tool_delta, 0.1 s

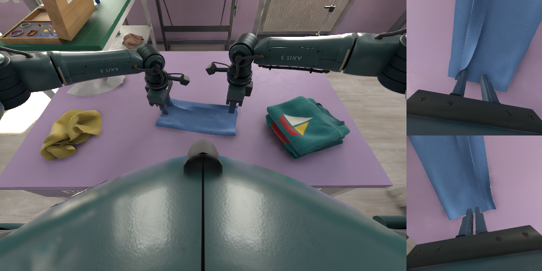R 100 439 395, 0 100 1, 19 -1 98, 7. L -139 475 431, 2 100 8, -19 9 -98, 30. Base. Head 0 57. Camera 1310, 0 84 54, 100 0 0

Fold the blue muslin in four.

R500500500500500500501 L500495501500500500508 B500500500
